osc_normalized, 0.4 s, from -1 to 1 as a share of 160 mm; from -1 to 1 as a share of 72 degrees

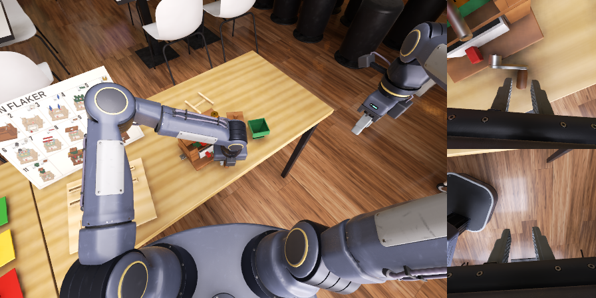R 347 -415 299, 0 0 -100, 49 -87 0, 32. L 422 -64 37, 17 7 -98, -3 -100 -8, 29. Base. Camera 42 -9 732, 53 -6 -84, -11 -99 0

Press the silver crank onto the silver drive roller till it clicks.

[0.000, 0.000, 0.000, 0.000, 0.000, 0.000, 0.41, -0.004, -0.003, -0.103, 0.008, -0.006, -0.001, 0.48, 0.000, 0.000, 0.000]
